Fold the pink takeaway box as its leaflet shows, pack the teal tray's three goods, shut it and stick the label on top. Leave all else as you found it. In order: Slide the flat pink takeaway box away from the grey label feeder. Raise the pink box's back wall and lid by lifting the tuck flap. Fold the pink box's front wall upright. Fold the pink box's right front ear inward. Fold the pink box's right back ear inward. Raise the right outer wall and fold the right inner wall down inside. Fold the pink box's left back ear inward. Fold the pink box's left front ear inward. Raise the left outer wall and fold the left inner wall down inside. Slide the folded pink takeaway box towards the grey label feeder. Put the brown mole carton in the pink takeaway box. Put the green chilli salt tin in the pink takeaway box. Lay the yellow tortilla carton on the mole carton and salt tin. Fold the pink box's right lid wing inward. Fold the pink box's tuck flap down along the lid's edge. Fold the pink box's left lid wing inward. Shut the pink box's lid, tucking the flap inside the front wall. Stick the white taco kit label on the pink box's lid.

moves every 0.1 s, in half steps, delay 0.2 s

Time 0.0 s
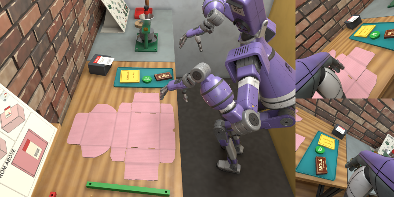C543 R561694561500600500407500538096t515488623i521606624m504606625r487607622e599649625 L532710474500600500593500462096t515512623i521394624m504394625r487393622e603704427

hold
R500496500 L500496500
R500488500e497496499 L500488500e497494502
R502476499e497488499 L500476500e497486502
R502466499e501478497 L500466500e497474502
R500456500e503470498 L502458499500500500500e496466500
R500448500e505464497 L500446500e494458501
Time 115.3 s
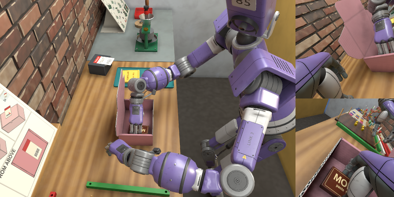C543 R488737447500600500492500400054t516510624i521579625m504579626r488578621e546694513 L470716395479595522565531430042t515482624i521425625m504425625r488425621e563673343

R503414510t500493500i500509500m500509500r500510500
R507398526t499495500
R508426568500502500500
R507468608499504498500
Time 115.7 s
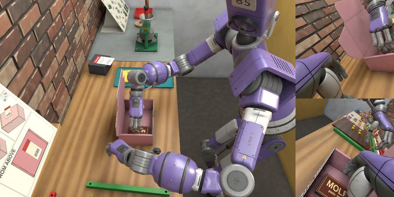C543 R488721450499600500492500400067t515505625i521587626m504587626r488588621e544691517 L470716395479595522565531430042t515482624i521425625m504425625r488425621e563673343

R509490635501506497500
R506492639499506498500
R507492636500506500500
R507494636
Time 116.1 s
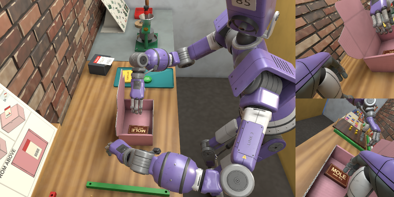C543 R490716474500600500488500401069t515505624i521589625m504589626r488589621e550689534 L470716395479595523565531430042t515482624i521425625m504425625r488425621e563673343

R510498634502504499500
R513506634501506497500
R517516632502506499500
R521524632502506499500
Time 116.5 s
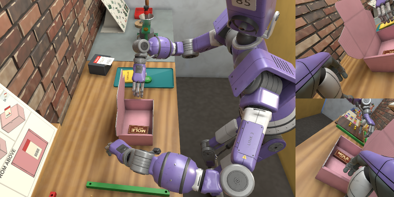C543 R491716502500600500485499401069t515505624i521589625m504589626r488589621e559685548 L470716395479595523565531430042t515482624i521425625m504425625r488425621e563673343

R523528631500506500500
R522530629500506500500
R522542629502506499500
R521550620502504499500
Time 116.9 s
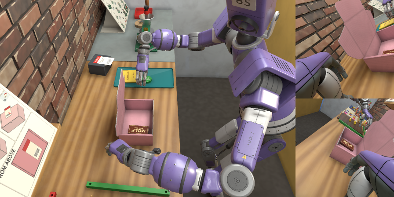C543 R496722533500600499480499402069t515505624i521589625m504589626r488589621e569681558 L470716395479595523565531430042t515482624i521425625m504425625r488425621e563673343

R515538580
R504516530
hold
hold
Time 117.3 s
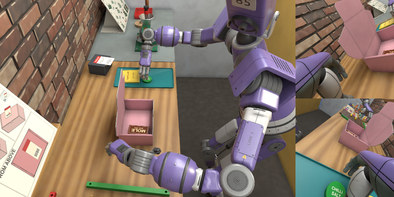C543 R498728547500600499479499402069t515505624i521589625m504589626r488589621e571679561 L470716395479595522565531430042t515482624i521425625m504425625r488425621e563673343

hold
hold
R503524501t500499500i500502500m500502500r500502500
R503548501
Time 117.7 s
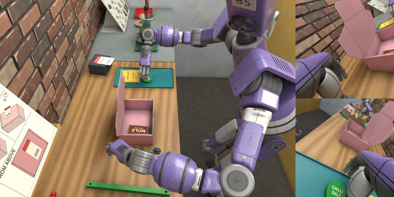C543 R498729546500600500479500402069t515505624i521589625m504589626r488589621e571679561 L470716395479595522565531430042t515482624i521425625m504425625r488425621e563673343

R504556500t500499500i500501500
R500542500
R500524500
hold
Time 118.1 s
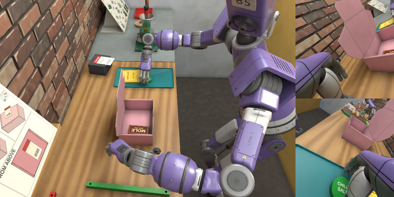C543 R498738546500600500479500402072t515504624i521590625m504590626r488591621e571682558 L470716395479595522565531430042t515482624i521425625m504425625r488425621e563673343

hold
hold
Rt500505500i500495500m500495500r500494500
hold
Ri500495500m500495500r500494500
